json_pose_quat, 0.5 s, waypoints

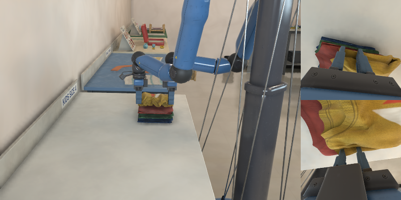R 371 76 84, 0 0 -100, 80 -60 0, 31. L 475 210 85, 0 0 -100, 80 -61 0, 32. Base. Camera -807 1113 605, 75 -58 -31, -60 -80 2
{"right": {"position": [0.371, 0.076, 0.084], "rotation": [0.002, 0.896, 0.444, -0.001], "gripper": 0.031}, "left": {"position": [0.475, 0.210, 0.085], "rotation": [0.001, -0.896, -0.444, 0.001], "gripper": 0.032}, "base": [0.000, 0.000, 0.000]}

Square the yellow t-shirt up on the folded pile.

{"right": {"position": [0.371, 0.077, 0.082]}, "left": {"position": [0.474, 0.210, 0.082], "gripper": 0.029}}
